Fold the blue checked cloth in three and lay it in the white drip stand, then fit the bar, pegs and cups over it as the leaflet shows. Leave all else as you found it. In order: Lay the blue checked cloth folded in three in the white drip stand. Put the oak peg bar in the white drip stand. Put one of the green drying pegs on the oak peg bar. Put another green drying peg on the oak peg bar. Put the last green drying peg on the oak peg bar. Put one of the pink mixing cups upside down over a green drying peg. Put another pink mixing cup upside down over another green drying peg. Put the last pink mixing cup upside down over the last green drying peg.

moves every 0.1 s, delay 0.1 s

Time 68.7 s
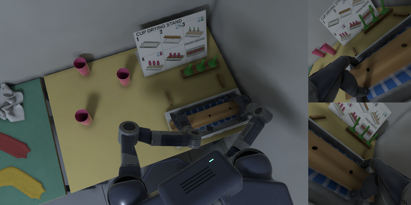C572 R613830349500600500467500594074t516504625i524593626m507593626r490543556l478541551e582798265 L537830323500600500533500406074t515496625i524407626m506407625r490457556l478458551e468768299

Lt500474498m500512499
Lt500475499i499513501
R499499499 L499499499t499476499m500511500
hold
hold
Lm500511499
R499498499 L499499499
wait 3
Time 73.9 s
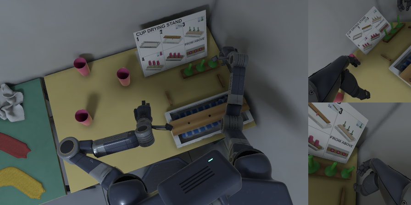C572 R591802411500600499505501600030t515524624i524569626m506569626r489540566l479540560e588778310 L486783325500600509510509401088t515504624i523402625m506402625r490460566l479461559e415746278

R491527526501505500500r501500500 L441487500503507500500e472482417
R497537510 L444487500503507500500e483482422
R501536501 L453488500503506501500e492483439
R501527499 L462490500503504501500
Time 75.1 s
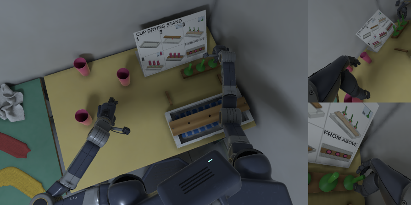C572 R587820422500600500511500599030t515525624i524569626m506570626r490540566l479539560e584771317 L450776326501599515495515401088t515504624i523402625m506402625r490460566l479461559e402734228

L502500499
R502499499
hold
L501499499
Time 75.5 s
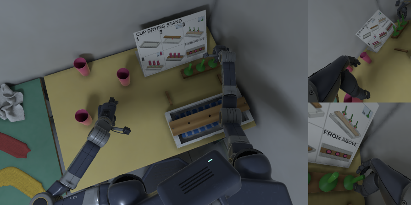C572 R588820422500600500511500599030t515525624i524569626m506570626r490540566l479539560e584771317 L450776326501599515495515401088t515504624i523402625m506402625r490460566l479461559e401734228

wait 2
Rt500504501i500494500m500494500
hold
Rt500504500i500494499m500494499
Rt500506500i500494500m500494500
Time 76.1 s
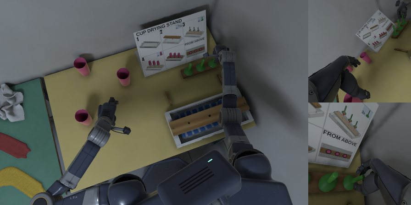C572 R588819422500600500511500599023t515527625i524565626m506565626r490540566l479539560e585770317 L450776326501599515495515401088t515504624i523402625m506402625r490460566l479461559e401734229

Ri500495500m500494500
Rt500505500i500495500m500495500
Rt500506500i500494500m500494500
Rt499506500i500494500m500494500
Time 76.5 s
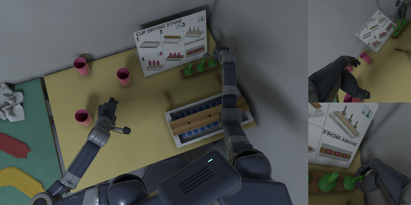C572 R588819422500600500511500599010t516533625i524559626m506558626r490540566l479539560e585770317 L450776326501599515495515401088t515504624i523402625m506402625r490460566l479461559e401734229

Rt500502499i499499499m500499499
R500500498t500508497i499497498m500497497r500500499l500500499
Rt501514495i498495497m500495496r500500497l500500497
Rt501516494i498493497m500493496l501500497
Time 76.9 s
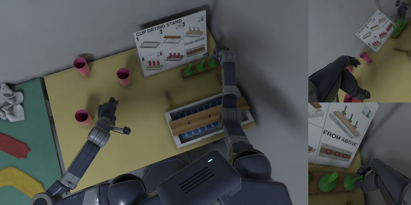C572 R588820422500600500511500599007t515534625i524556625m506557626r490540566l479539560e585771317 L450776326501599515495515401088t515504624i523402625m506402625r490460566l479461559e401734229

R501490499t501515495r500500497
R501474499t501514495r500500497l501501497
R502461491m499492497
R505457476r500500497l500500498
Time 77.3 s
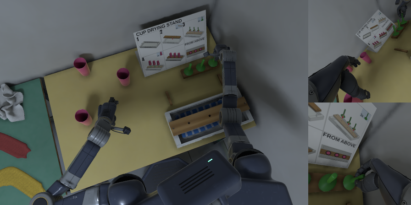C572 R588815422500600500511500599006t515536624i523556625m507557625r491540562l479539556e585770318 L450776326501599515495515401088t515504624i523402625m506402625r490460566l479461559e401734229

R509466459r500500497l500500498
R513482445
R514494436r499501498l500501498
R515498434499500500500
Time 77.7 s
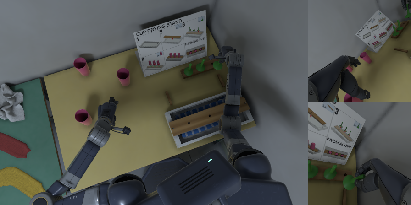C572 R591801406500600501511499599005t516536624i523556625m506556625r491540559l479540553e586780308 L450776326501599515495515401088t515504624i523402625m506402625r490460566l479461559e401734228

R515498435
R515499435i499493498r500501499l500501499
R515499434
R514499434
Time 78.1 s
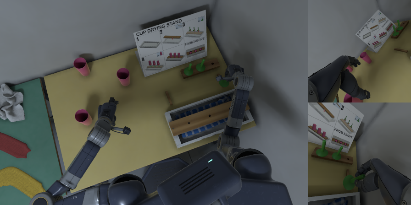C572 R597800378500600501512499599005t516536624i523556625m506556625r490541557l479541552e586792289 L450776326501599515495515401088t515504624i523402625m506402625r490460566l479461559e401734229

R514500438r500501499
R513502444
R510508458
R505517478
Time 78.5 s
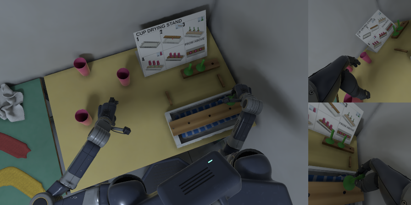C572 R603800352500600501512499599005t516536624i524556625m506556625r490542556l478542551e582798270 L450776326501599515495515401088t515504624i523402625m506402625r490460566l479461559e401734229

R502517492
R501509498
R501502499
hold
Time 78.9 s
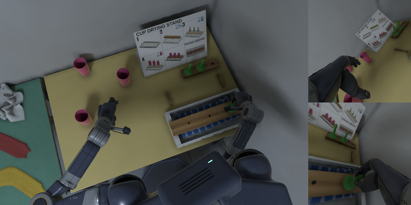C572 R604805346500600500511500599005t516536624i524556625m506556625r490542556l478542551e579799262 L450776326501599515495515401088t515504624i523402625m506402625r490460566l479461559e401734229

hold
R501501498501500500500
R501503498504501500500
R500505498505501500500
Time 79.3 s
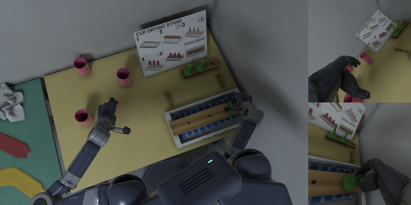C572 R604806346500600501512499599005t516536624i524556625m506556625r490542556l478542551e579799262 L450776326501599515495515401088t515504624i523402625m506402625r490460566l479461559e401734229

R500505498
R501505498
R501506499
R501500500500500500500
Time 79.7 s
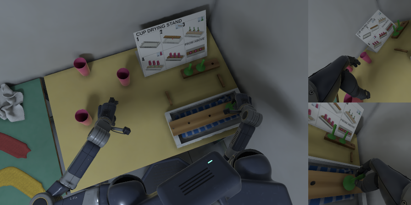C572 R604807346500600505512495599005t516537624i524556625m506556625r490542556l478542551e577799258 L450776326501599515495515401088t515504624i523402625m506402625r490460566l479461559e401734229

Rt500512496r500501499
hold
hold
hold
hold
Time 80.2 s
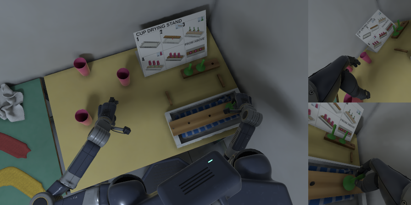C572 R604807346500600505512495599005t515537624i524556626m506556625r490543556l478542551e578799258 L450776326501599515495515401088t515504624i523402625m506402625r490460566l479461559e401734229

R501497498
R501495498
R501496499
hold
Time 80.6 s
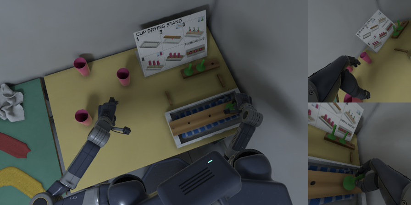C572 R604806346500600505512495599005t515536624i524556625m506556625r490543556l478542551e578799258 L450776326501599515495515401088t515504624i523402625m506402625r490460566l479461559e401734229

hold
R501500499
R502503499500500501500
R502505499
R502505499
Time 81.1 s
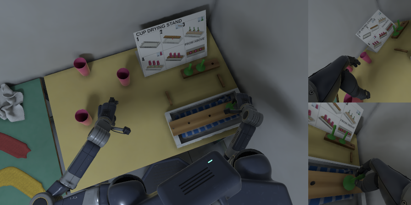C572 R604806346500600505512495599005t515536624i524556625m506556625r490543556l478542551e578799258 L450776326501599515495515401088t515504624i523402625m506402625r490460566l479461559e401734229

R501505499
R500505500
R500505500
R500506499
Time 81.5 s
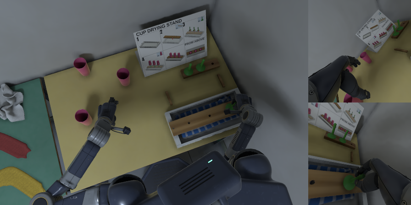C572 R605809346500600505512495599005t515536624i524556625m506556625r490543556l478542551e577799257 L450776326501599515495515401088t515504624i523402625m506402625r490460566l479461559e401734229

R500506499
R501504499
hold
hold
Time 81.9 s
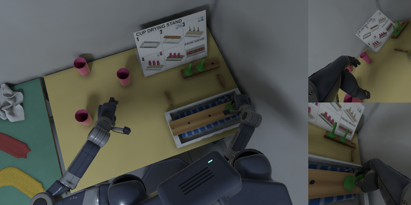C572 R604811346500600505512495599005t515536624i524556625m506556625r490543556l478542551e577799256 L450776326501599515495515401088t515504624i523402625m506402625r490460566l479461559e401734229

R500500499t500506498i499496498m500496498
R500499499t500499500i500499500m500499500
Rt500499500i500502500m500502500
R501497499t500498500i500503500m500503500
R501493498t500497500i500504500m500504500
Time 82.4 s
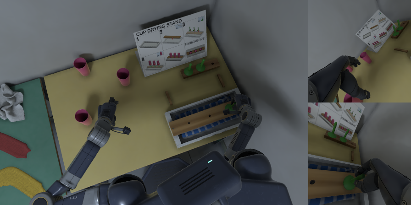C572 R604811346500600505512495599008t515535624i524557626m506557626r490543556l478542551e577799256 L450776326501599515495515401088t515504624i523402625m506402625r490460566l479461559e401734229

R501486499t500492500i500509500m500509500r500499502l500499502
R501475500t500491500i500510500m500510500r500496503l500499504
R499466503r500498506l500499503
R491467518r500499504l501498503
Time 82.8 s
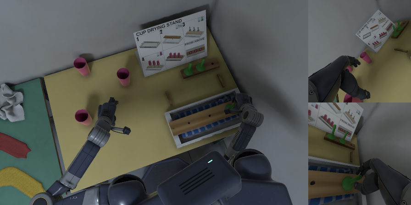C572 R604805346500600505512495599024t515527624i524566626m506566626r490541558l478541553e578799260 L450776326501599515495515401088t515504624i523402625m506402625r490460566l479461559e401734229

R482474535499500500500r500500503l501498503
R476488548r500500502l501499503
R473500554499500500500r500500502
R471506556499499500500r500500502l500500502
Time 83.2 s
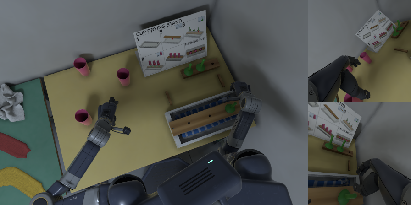C572 R598794359500600504512496599030t515524624i524570626m506569626r490540563l479539557e583797277 L450776326501599515495515401088t515504624i523402625m506402625r490460566l479461559e401734229

R470507556r500500502
R470507556500500500500r500500502
R471507556500500500500
R471507556500500500500
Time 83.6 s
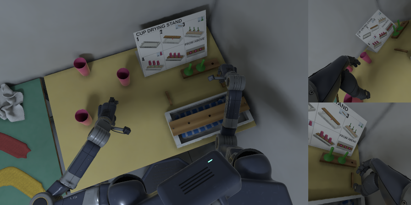C572 R585797384500600502512498599030t515524624i524570626m506570626r490540565l479539559e583790294 L450776326501599515495515401088t515504624i523402625m506402625r490460566l479461559e401734229

R472508555500500500500
R475514549500500501500
R479522540
R488532524501500500500
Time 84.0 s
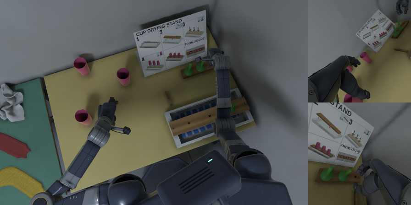C572 R572801408499600499512501599030t515524624i524570626m506570626r490540566l479539559e579779310 L450776326501599515495515401088t515504624i523402625m506402625r490460566l479461559e401734229

R495538509
R500536501
R501528499
R501515499
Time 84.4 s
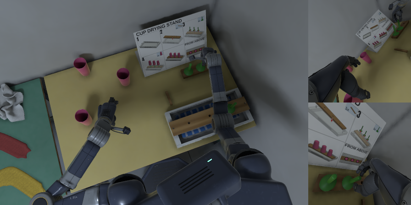C572 R569815415500600499511501599030t515524624i524570626m506570626r490540566l479539559e577777312 L450776326501599515495515401088t515504624i523402625m506402625r490460566l479461559e401734228

hold
hold
hold
hold
hold
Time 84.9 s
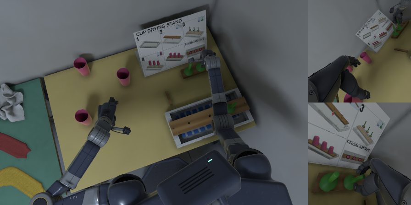C572 R569819415500600500512500599030t515524624i524570626m506570626r490540566l479539559e577778311 L450776326501599515495515401088t515504624i523402625m506402625r490460566l479461559e401734229

hold
Rt500504500i500494500m500494500
hold
Rt500504501i500494500m500494500
Rt500504500i500494499m500494499
Rt500504500i500494500m500494500
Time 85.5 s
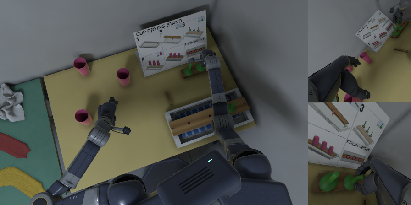C572 R569819415499600500512500599021t515528624i524564626m506564626r490540566l479539559e577778311 L450776326501599515495515401088t515504624i523402625m506402625r490460566l479461559e401734229

Rt500506500i499495500m500495500
Ri499495500m500495500
Rt500505500i500494500m500494500
Rt500501500i500495500m500499500
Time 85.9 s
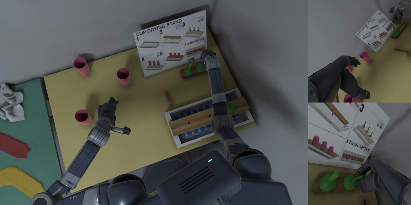C572 R569819415499600500512500599009t515533625i524557626m506557626r490540566l479539559e577778311 L450776326501599515495515401088t515504624i523402625m506402625r490460566l479461559e401734229

Rt500507498i499498499m500498498
R501500499t501513496i499497498m500495497r500500498l500501498
Rt501515495i499496497m500494496r500500497l501500497
R501490499t501511496i499496498m500495497l501501497
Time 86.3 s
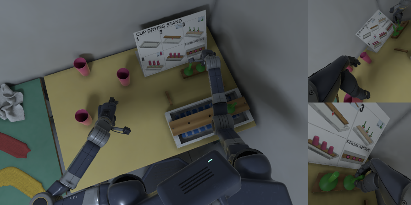C572 R569819415500600500512500599006t515535625i524555626m506556626r490540565l479539559e577778311 L450776326501599515495515401088t515504624i523402625m506402625r490460566l479461559e401734229

R501474499t500510497r500500497l501501497
R501461490m499494497r500500497
R502457474r500500497l500500498
R504466456t501511496i499495498m500493497r500500497l500500498
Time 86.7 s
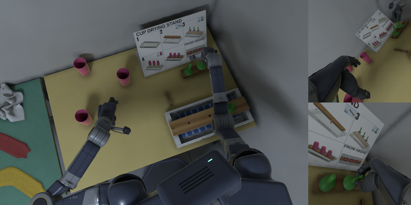C572 R569810413500600501511499599006t516536624i524556625m506557625r491540561l479540555e578778311 L450776326501599515495515401088t515504624i523402625m506402625r490460566l479461559e401734229

R505482442t501512496i499494498l500500498
R506494434t501513495i498493497m500493497r499501498l500501498
R507498432
R507499432r500501499l500501499
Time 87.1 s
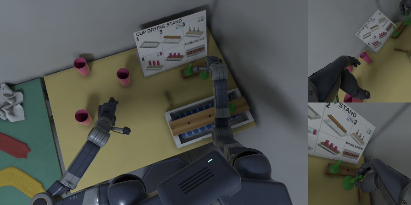C572 R570800391499600501512499599005t516536624i524556625m507556625r490540558l479540552e579788297 L450776326501599515495515401088t515504624i523402625m506402625r490460566l479461559e401734228

R507499432t501513496r500501499l500501499
R507499432
R507499432
R507500435r500501499
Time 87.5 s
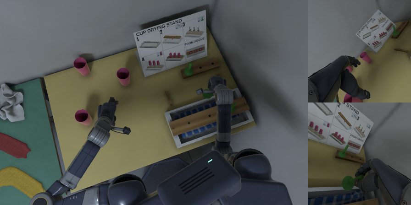C572 R573800362499600501512499599005t516536624i524556625m506556625r490541557l478542551e579797275 L450776326501599515495515401088t515504624i523402625m506402625r490460566l479461559e401734229

R506502441
R505508456
R503516476
R501517492
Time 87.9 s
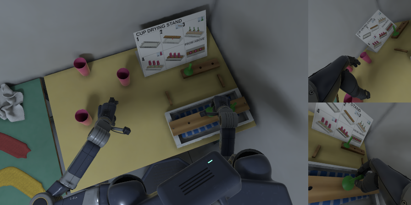C572 R575801338499600501512499599005t516536624i524556625m506556625r490542556l478542551e578799252 L450776326501599515495515401088t515504624i523402625m506402625r490460566l479461559e401734229

R501510498
R501502499499500500500
hold
hold
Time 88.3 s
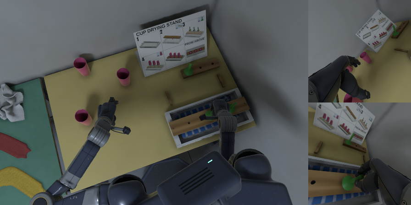C572 R575805336500600500512500599005t516536624i524556625m506556625r490542556l478542551e578798246 L450776326501599515495515401088t515504624i523402625m506402625r490460566l479461559e401734229

R500500499502500499500
R500501499504500498500
R500501498504500498500
R501503498
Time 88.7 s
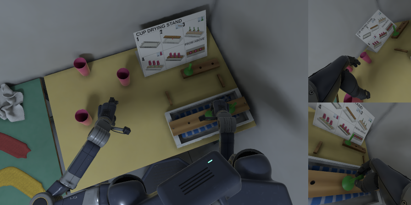C572 R575805336501600503512497599005t516536624i524556625m506556625r490542556l478542551e578797244 L450776326501599515495515401088t515504624i523402625m506402625r490460566l479461559e401734229

R501506499
R501508500
R501499499
hold
